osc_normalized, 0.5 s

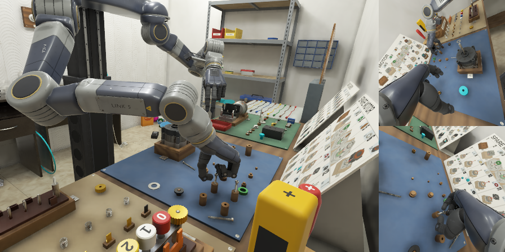R 587 -139 35, 0 0 -100, 58 81 0, 7, tips 17 31 107, 18 63 108, 7 44 74, -10 40 66, -22 39 59. L 410 140 153, 0 0 -100, -56 83 0, 86, tips 15 4 124, 24 -97 125, 7 -97 125, -10 -40 66, -21 -39 59. Base. Camera 764 -585 332, -49 82 -32, 85 53 6

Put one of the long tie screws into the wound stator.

[0.020, -0.010, 0.002, 0.000, 0.000, 0.000, 0.85, 0.000, 0.000, 0.000, 0.000, 0.000, 0.000, 0.000, 0.000, 0.000, 0.000, 0.000, 0.000, 0.000, 0.000, 0.000, 0.000, 0.000, 0.000, 0.000, 0.000, 0.000, -0.80, 0.000, 0.000, 0.000, 0.000, 0.000, 0.000, 0.000, 0.000, 0.000, 0.000, 0.000, 0.000, 0.000, 0.000, 0.000, 0.000, 0.000, 0.000]
